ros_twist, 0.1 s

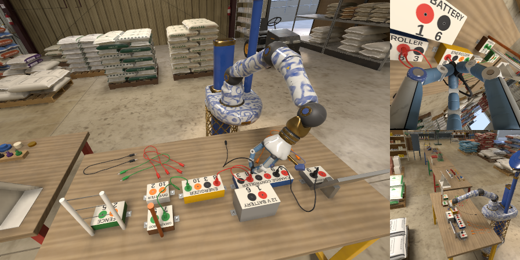R 647 -110 213, -1 -58 -82, -1 -82 58, 8, tips 0 -10 144, 12 4 145, -12 4 145. Base. Camera 1041 -360 714, -80 9 -60, 15 99 -6

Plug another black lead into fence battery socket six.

twist: {linear: {x: 0.000, y: 0.000, z: 0.000}, angular: {x: 0.00, y: 0.00, z: 0.00}}
gripper: {position: 0.000}
thumb: {thumb_x: 0.000, thumb_y: 0.000, thumb_z: 0.000}
index: {index_x: 0.000, index_y: 0.000, index_z: 0.000}
middle: {middle_x: 0.000, middle_y: 0.000, middle_z: 0.000}
cmd_vel: {linear: {x: 0.123, y: -0.067}, angular: {z: 0.00}}
